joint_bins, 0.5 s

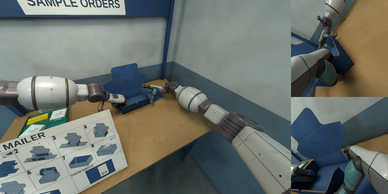R joints 89 24 -69 57 131 -50 -9, 864 48 40, -45 76 -46, 86 50 0, 119, tips 21 -44 130, 30 160 131, 5 160 132. L joints 125 58 -119 110 61 -29 4, 740 234 26, 29 18 -94, -52 86 0, 4, tips 22 -50 152, 29 -74 153, 6 -74 154. Torso joints 424. Base. Head 3 40. Camera 226 4 567, 76 4 -64, 5 -100 0

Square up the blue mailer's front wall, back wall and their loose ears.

127 128 127 132 127 131 130 255 128 128 128 128 127 129 128 127 129 128 128 128 128 128 128 128 0 128 124 126 128 129 128 128 129 127 128 128 128 128 128 128
